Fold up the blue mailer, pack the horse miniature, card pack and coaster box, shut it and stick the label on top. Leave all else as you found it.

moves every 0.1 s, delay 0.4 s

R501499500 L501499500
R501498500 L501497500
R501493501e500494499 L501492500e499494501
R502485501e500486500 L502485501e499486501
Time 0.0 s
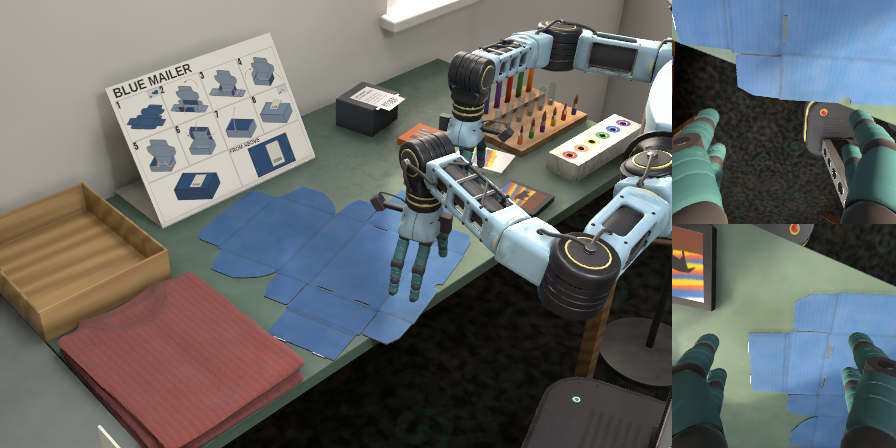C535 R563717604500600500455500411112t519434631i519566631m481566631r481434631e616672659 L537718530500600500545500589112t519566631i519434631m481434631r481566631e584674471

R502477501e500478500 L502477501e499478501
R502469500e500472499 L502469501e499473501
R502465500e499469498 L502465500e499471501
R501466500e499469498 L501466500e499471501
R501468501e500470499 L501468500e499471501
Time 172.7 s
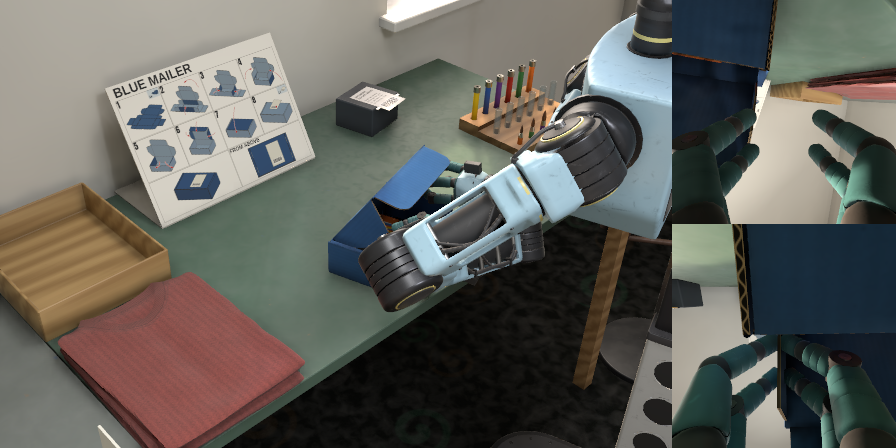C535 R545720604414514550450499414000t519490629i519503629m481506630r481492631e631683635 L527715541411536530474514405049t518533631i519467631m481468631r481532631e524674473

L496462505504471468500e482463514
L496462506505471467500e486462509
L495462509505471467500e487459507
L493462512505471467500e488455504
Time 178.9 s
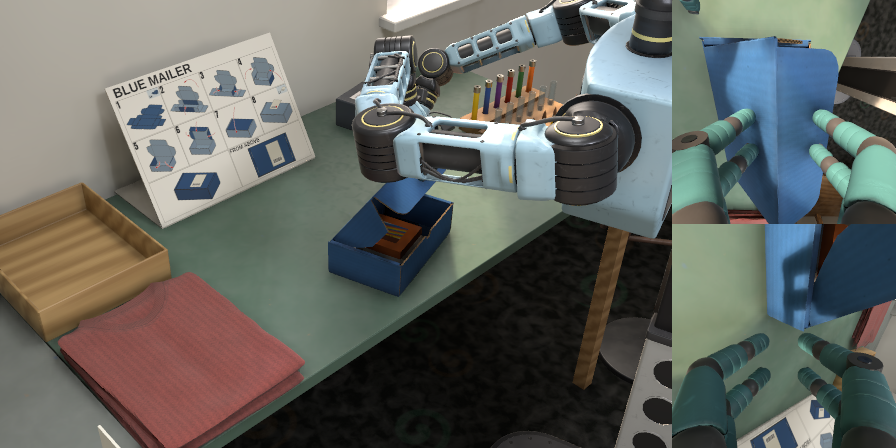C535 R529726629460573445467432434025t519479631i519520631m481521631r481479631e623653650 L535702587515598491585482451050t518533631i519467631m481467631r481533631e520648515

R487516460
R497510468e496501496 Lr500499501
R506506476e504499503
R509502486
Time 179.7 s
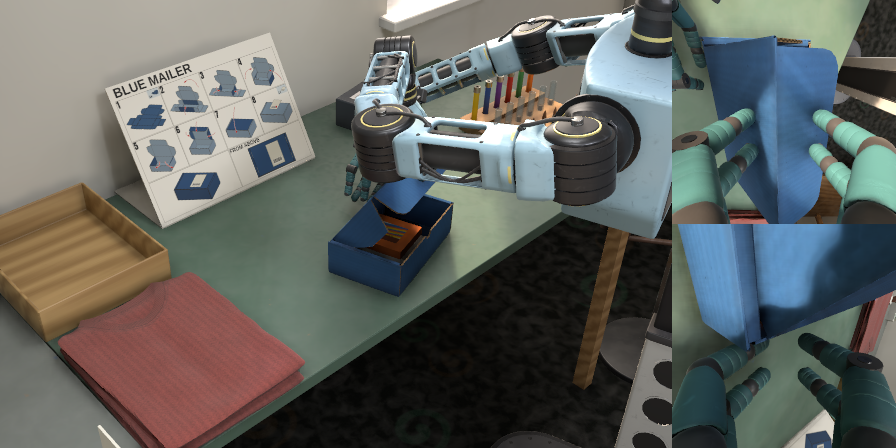C535 R514735612465571439465429438025t519479631i519520631m481521631r481479631e602662636 L535702586516598491585482451050t518533631i519467631m481467631r481533631e520648515

hold
L503506498502500504500r500500499
L505512497504500508500
L507517496507500511500i500501499
L507519495508500513500
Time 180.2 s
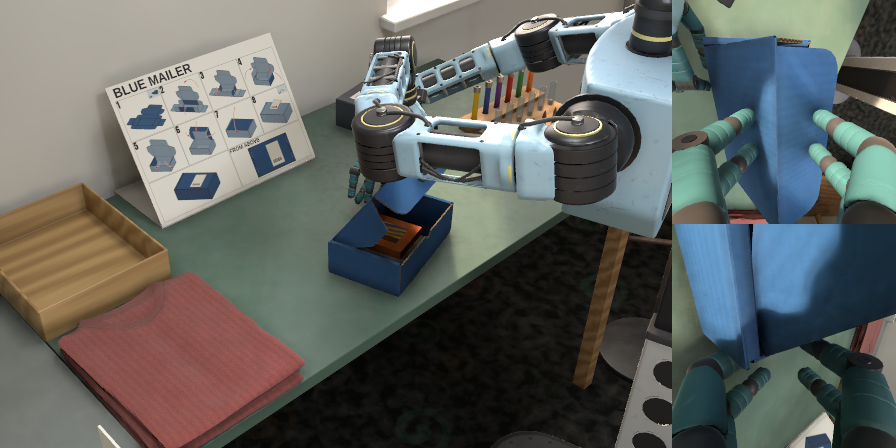C535 R516735611465571439465429438025t519479631i519520631m481521631r481479631e604662637 L535702586516598491585482451051t518533631i519467631m481467631r481533632e520648515

L507521495509500514500
L506521496509500514500
L505522497508500514500
L503522497507500513500r500499501
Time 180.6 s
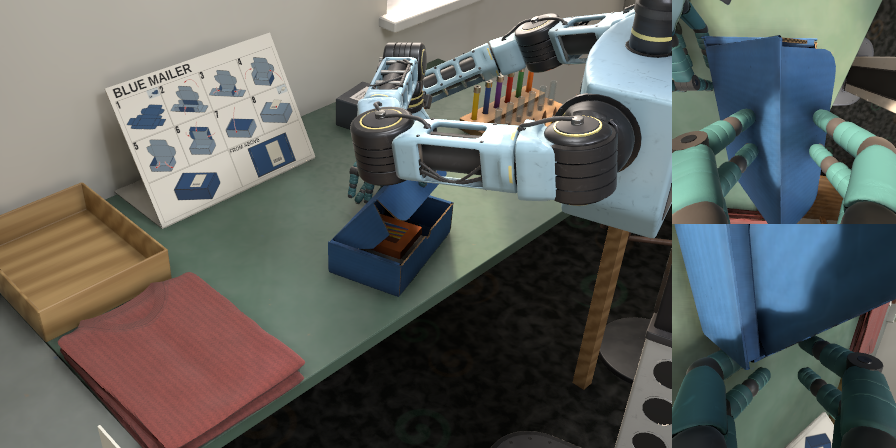C535 R516735611465571439465429438025t519479631i519520631m481521631r481479631e604662637 L536705586508600495586491451050t518533631i519467631m481467631r481533631e520649513

L503522497507500513500t500499500i500499501m500500501e499503497
L504522496508500514500
L506521495509500516500
L507520495509500515500
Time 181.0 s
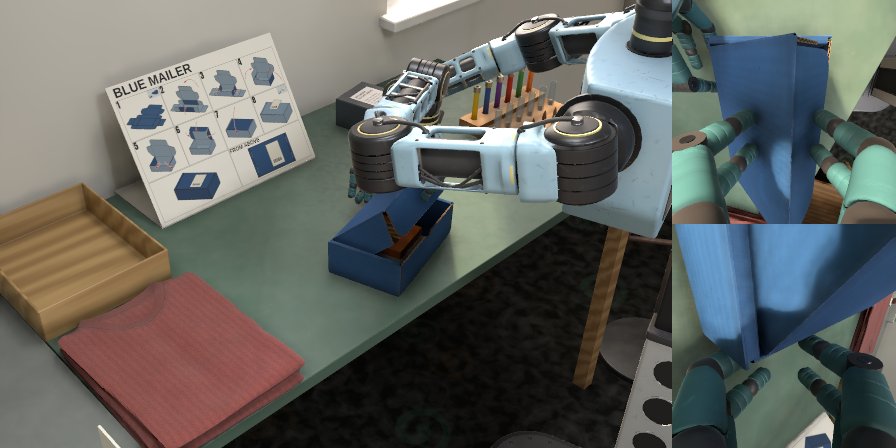C535 R516735611465571439465429438025t519479631i519520631m481521631r481479631e603662637 L538712585493600504587508451050t518534631i519468630m481467631r481534630e519650510

L509518494505500507500r500498500
L509516494500500498500t500498500
L510513493494500489500i500501500m500501499
L511511493491500484500t500498500
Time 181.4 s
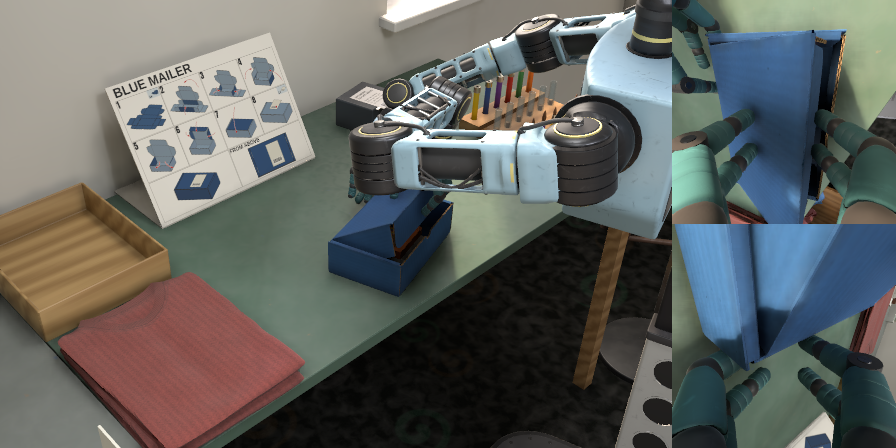C535 R516735611465571439465429438025t519479631i519520631m481521631r481479631e604662638 L539718585478597512584525452051t518534631i519466631m481467632r481534631e519651510

L512509493490501482500t500495500i500509499m500510499r500492499
L512509493490500481500t500494499i500513498m500513498r500491498
L510510493490500482500t500494499r500490498
L508511495491500484500t500492498i500513498m500514498r500489498
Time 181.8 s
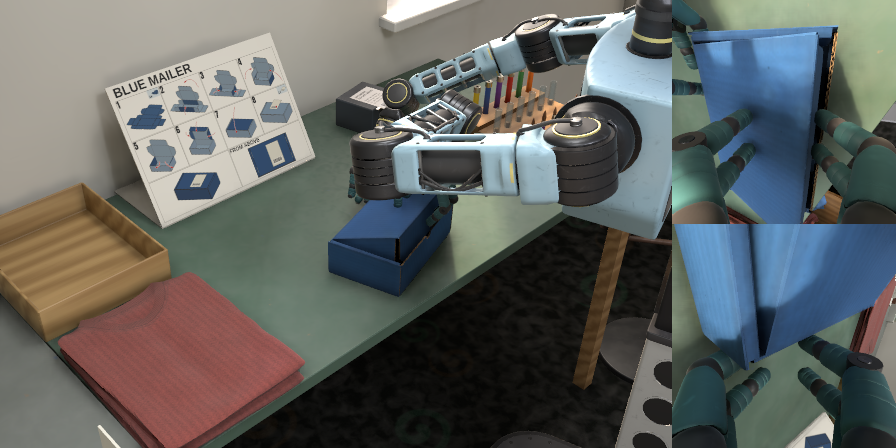C535 R516735611465571439465429438025t519479631i519520631m481521631r481479631e603662637 L541722583479597512584524452054t518534631i519464631m481464631r481534632e519654510

L505509496493500488500t500495499i500510498
Lt500506501i500492501m500493501r500508501
Lm500488502
Li500489502m500486502
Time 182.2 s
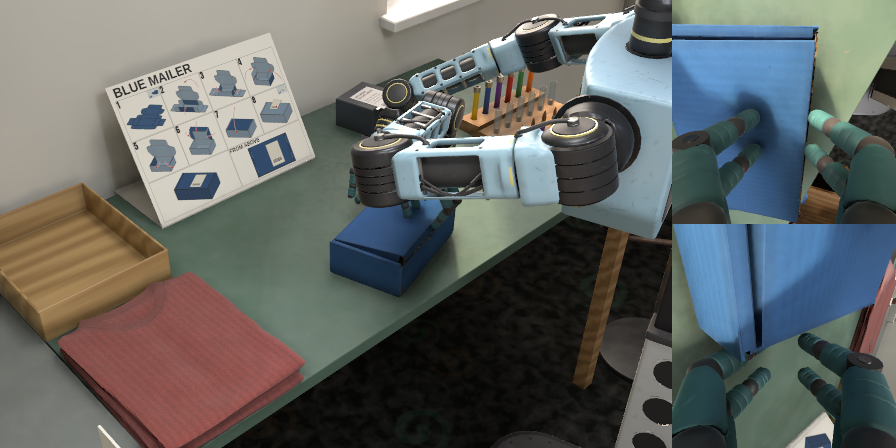C535 R516735611465571439465429438025t519479631i519520631m481521631r481479631e604662638 L545725581497600502587504451040t518528630i519472630m481472630r481527630e520656509

Li500492501m500488501
Li500495501m500491501
Li500496501m500493501
hold
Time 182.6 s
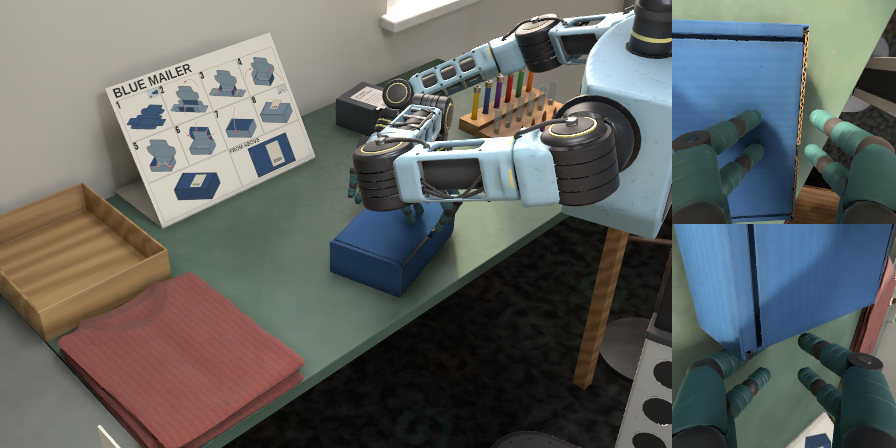C535 R516735611465571439465429438025t519479631i519520631m481521631r481479631e604662638 L546726581505600497587494451047t518532631i519469630m481469631r481531631e521658510

hold
R503482514 L498482498m500497501e496489499
R505466530500502500500t500498500i500502500m500501500r500499500 L493466496t500495500i500504500m500502500r500495500
R510452544499507503500 L481460490
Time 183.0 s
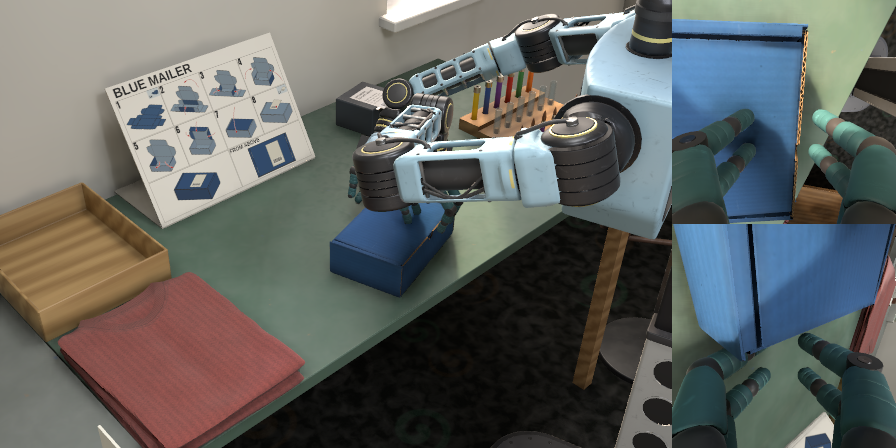C535 R516735611465571439465429438025t519479631i519520631m481521631r481479631e604662638 L546727581505600497587494451052t518533631i519466631m481464631r481533631e521658510

R516449549498513506500 L467467484501501501500t500495500i500505499
R521449551497521510500r500499500e559477531 L453478477501501502500t500495500i500505499m500505499r500495500
R525452552497527513500e569479528 L444486473501501503500t500495500i500505500m500505500r500495500
R527454552496532516500e573481523 L438490471501501503500t500495500i500505500m500505500
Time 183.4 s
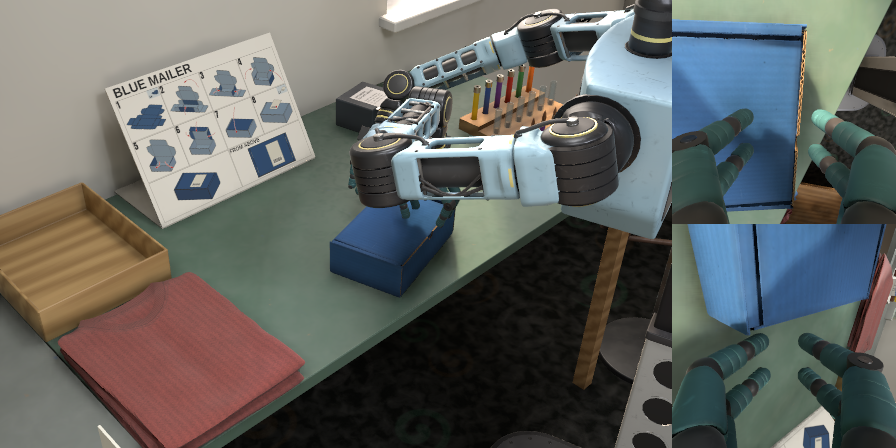C535 R516730616464571439465429439026t519479631i519521631m481521631r481478631e605660639 L544721580505600497587494451049t518531631i519466632m481463632r481531631e520656510

R528459552496534517500 L437492470501501503500t500495500i500505500m500505500r500495500
R528469552495534518500 L437492470501501503500t500495500i500505500m500505500r500496500
R528480552495534518500 L439492471501500503500t500495500i500505500m500505500r500496500
R527490552496535518500 L455494478t500495500i500505500m500505500r500496500
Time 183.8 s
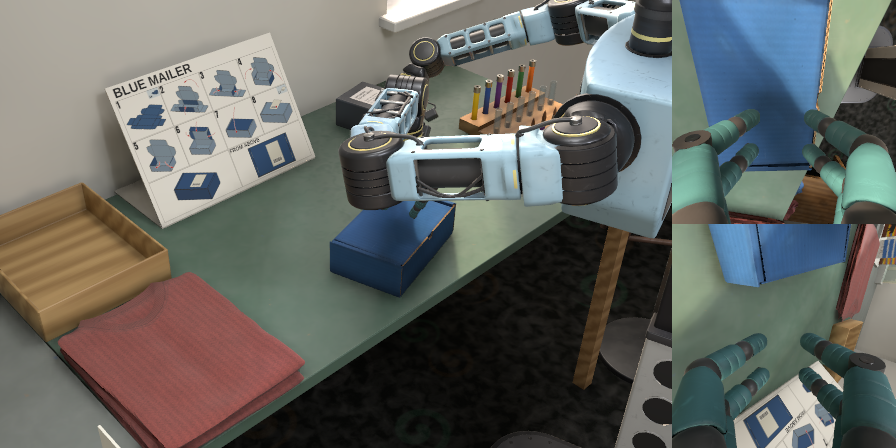C535 R521715632445565448460424448029t519477631i519522631m481522631r481478631e620653649 L531714574503600499586496450037t518525631i519472631m481468631r481525631e516651501

R527496553496535518500e547520490 L473497486t500495500i500505500m500505500r500496500
R526500552497534517500e543529485 Lt500495500i500505500m500505500r500496500
R526502551497534516500e538540479 Lt500495500i500505500m500505500r500496500
R526502552497534516500 Lt500495500i500505500m500505500r500496500
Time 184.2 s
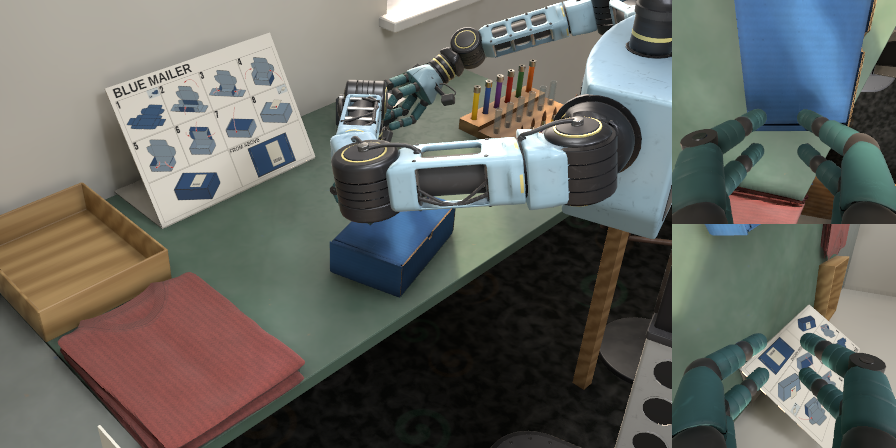C535 R529705649419550469460415467029t519477631i519522631m481522631r481477631e642650652 L512712565501600500586499449025t518519631i519477631m481473631r481521631e513649490

R527503553496535516500 Lt500495500i500505500m500505500r500496500
R530503556496537517500 Lt500495500i500505500m500505500r500496500
R532504558496538517500 Lt500495500i500505500m500505500r500496500
R533505559497538517500e500570444 Lt500495500i500505500m500505500r500496500
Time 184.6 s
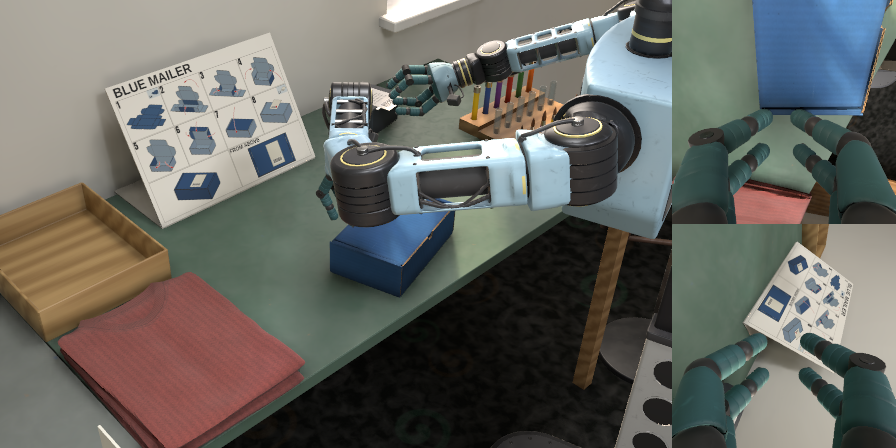C535 R535704664406534498467407483029t519477631i519522631m481522631r481477631e655656649 L507711563500600500586500449014t518512631i519483631m481479631r481516631e513648487

R532505557497537517500e486566443 Lt500497500i500505500m500505500r500501500
R525506543497530513500e482551453 Li500505500m500505500
R517505526 Li500505500m500505500
Li500505500m500505500
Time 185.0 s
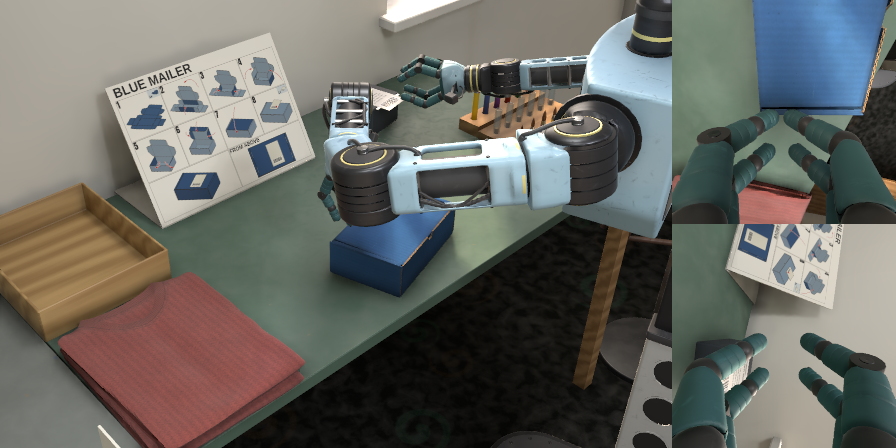C535 R542703681406518530480402497029t519477631i519522631m481522631r481477631e662673638 L507711563500600500586500449002t518506631i519489631m481485631r481512631e513648487

Lm500505500
Lt500498499i500503499m500501500
Lt500495498i500507497m500504498r500495499
hold
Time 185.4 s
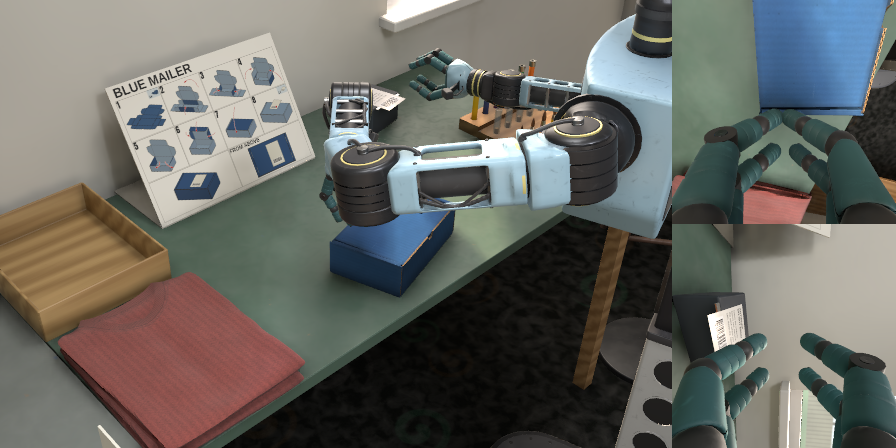C535 R549704694417508555493400504029t519477631i519522631m481522631r481477631e660689625 L507711563500600500586500449000t518505632i519492632m481490631r481513631e513648487

Li500507497
R500499498 Lm500502499
L500500498i500507497r500498499
hold
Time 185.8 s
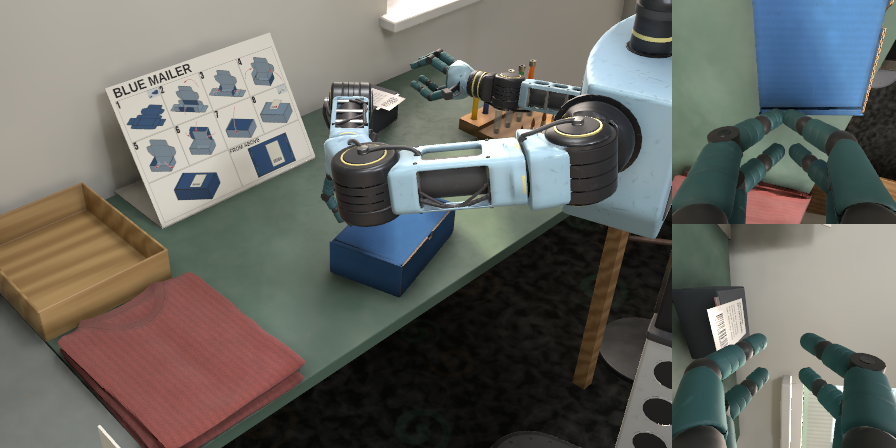C535 R549705695418507557494400504029t519477631i519522631m481522631r481477631e659691623 L507711563500600500586500449000t518505632i519493632m481495630r481510630e513648487

Lt500496498
hold
R501499498 Li500506497
Lt500497498
hold
R500505500
R498522503 Li500505497
R496539506
R494552507500501500500
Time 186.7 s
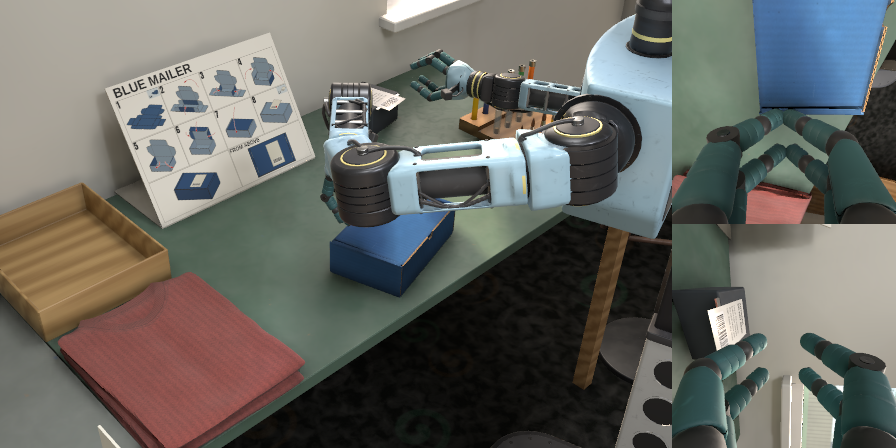C535 R549705695418507557494400504029t519477631i519522631m481522631r481477631e659691623 L507712563500600500586500449000t518505631i519493632m481495630r481509630e513648487

R492556507 Lt500497499
R489554506 Li500505498
R484544506e445504490 Lt500498499
R480530508e453496503 L501499499
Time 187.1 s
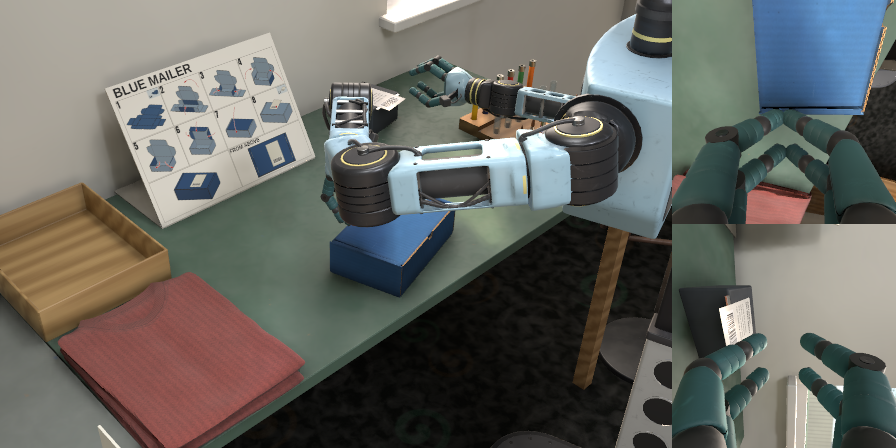C535 R549711697418507557494400504029t519477631i519522631m481522631r481477631e655694619 L507712563500600500586500449000t518505631i519493631m481495630r481509630e513648487

R478516511
R478506513 Li500504498
R481501512
hold
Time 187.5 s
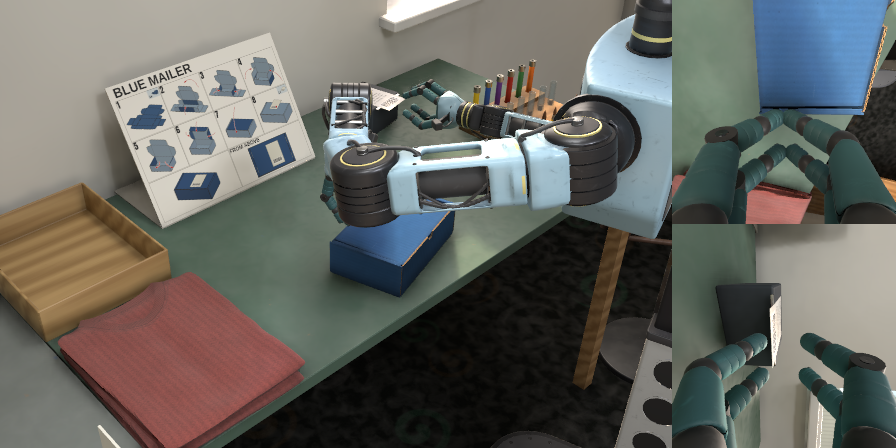C535 R545727700418507557494400503029t519477631i519522631m481522631r481477631e637701610 L507712563500600500586500449000t518506631i519493631m481495630r481509630e513648487

R494499504
hold
Rt500505500i500495500m500496500r500506500
hold
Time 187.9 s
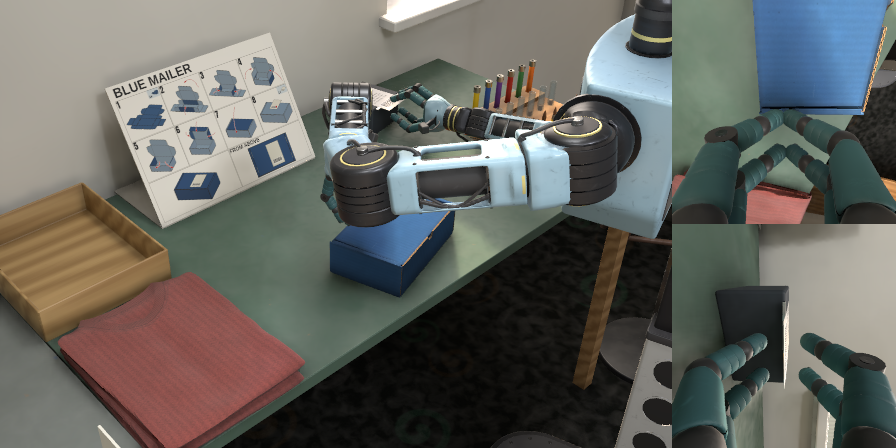C535 R539730704418507558494400504029t519477631i519522631m481522631r481477631e626698613 L507711563500600500586500449000t518506631i519493631m481495630r481509630e513648487

Rt500505500i500495500m500496500
Rt500505500i500495500m500496500r500506500
Rt500505500i500495500m500496500r500506500
Rt500505500i500495500m500496500r500506500
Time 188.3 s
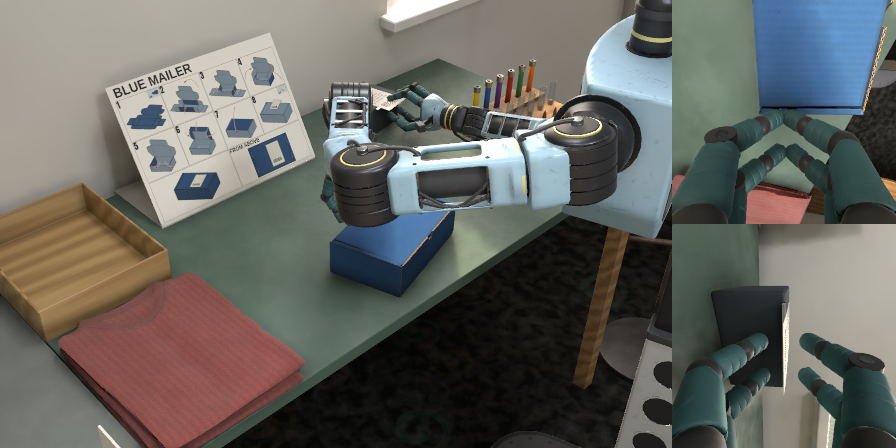C535 R538730704419507558494400504024t519480631i519520631m481521631r481480631e624697615 L507711563500600500586500449000t518506631i519493631m481495630r481509630e513648487

Rt500505500i500495500m500496501r500506500
Rt500505500i500495500m500496501r500506500
Rt500505500i500495500m500496500r500506500
Rt500505500i500495500m500494500r500505500 Lt500499498
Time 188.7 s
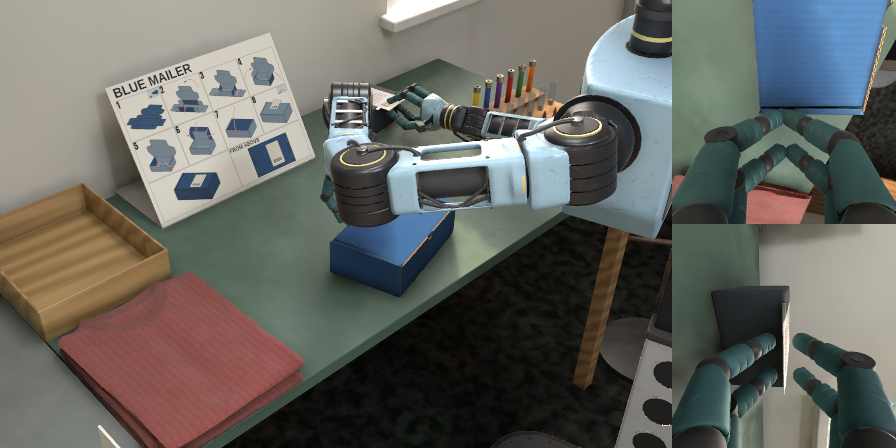C535 R538730704419507558494400504012t519486631i519515631m481516631r481486631e624697615 L507711563500600500586500449000t518506631i519493631m481495630r481509630e513648487

R501497499t500505500i500495500m500494500
R501491499i500496500m500495500 Lt500498499
R501485499t500502499i500497499m500498499r500503499 Li500503498
R500480499t500505497i500492496m500494496r500509496
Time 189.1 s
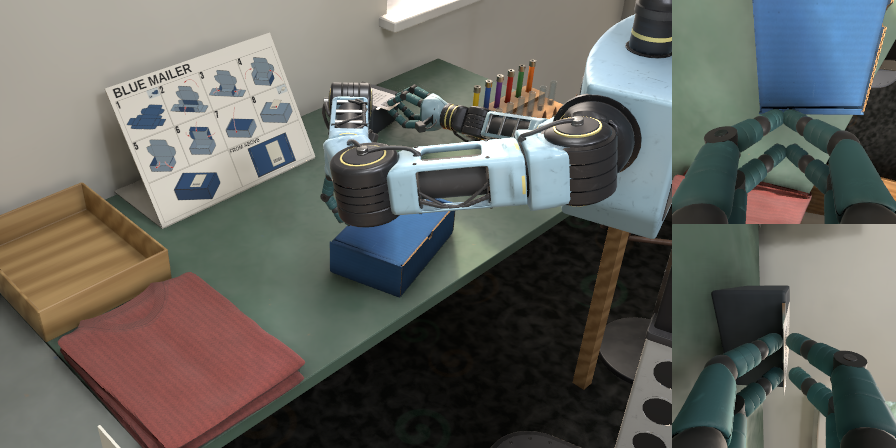C535 R538730704419507558494400504001t519492631i519509631m481512631r481493631e624697615 L507711563500600500586500449000t518506631i519493631m481495630r481509630e513648487

R501476499t500508495i500487493m500489494r500514493 Lt500498499
R501472499t500509496i500486493m500487494r500515493
R502467499t500508496r500513493
R502464498
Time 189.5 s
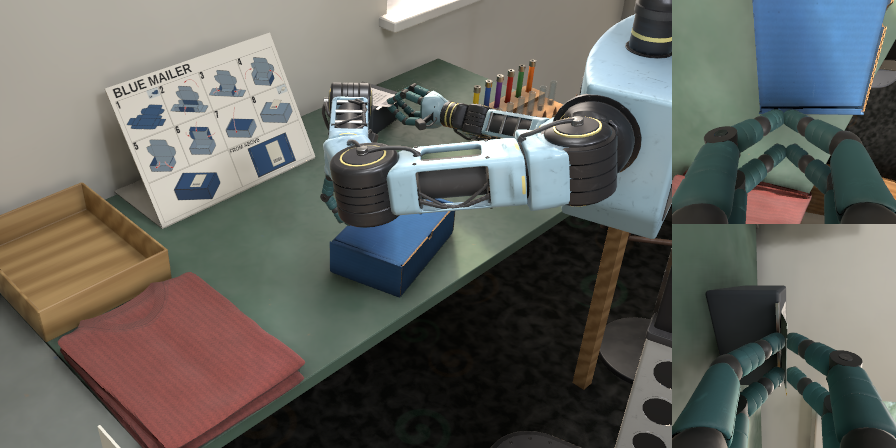C535 R538727704419507558494400504000t519494632i519508632m481509632r481494632e625697615 L507712563500600500586500449000t518506630i519493630m481495630r481509630e513648487

R503460497
R506456495r500512494
R507459485
R505471466500498500500e542483519
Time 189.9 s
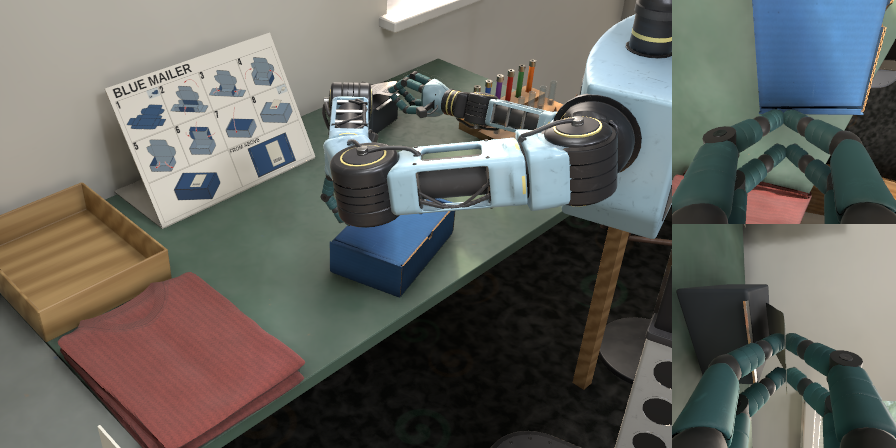C535 R538719705419508558494400504000t519495631i519507631m481508631r481496631e631697616 L507711563500600500586500449000t518506630i519493630m481495630r481509630e513648487

R502485447e536491504
R500494434499498499500e530499493
R499497428499498499500
R499499426499498499500
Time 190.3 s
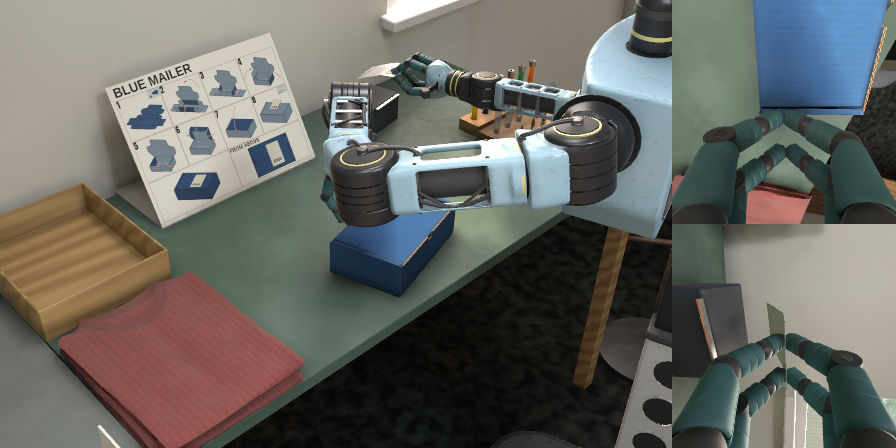C535 R539707703419507558494400504000t519495630i519507631m481508631r481496631e644692625 L507711563500600500586500449000t518506630i519493630m481495630r481509630e513648487

R499499426499498499500
R499499427
R499499428500498499500e509511478
R499498428500498499500e506513475
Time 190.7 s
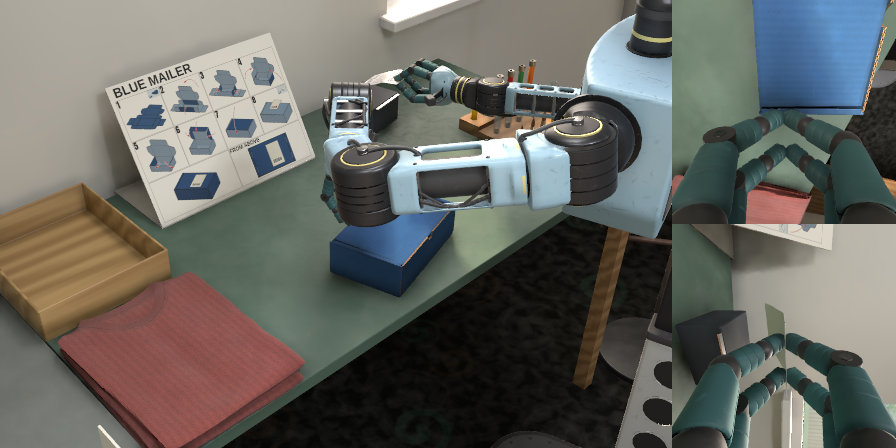C535 R540705684418509557492400505000t519495630i519507631m481508631r481496631e655690626 L507711563500600500586500449000t518506630i519493630m481495630r481509630e513648487

R499498428500498499500
R498498427499498499500
R498499427
R498498428499499499500
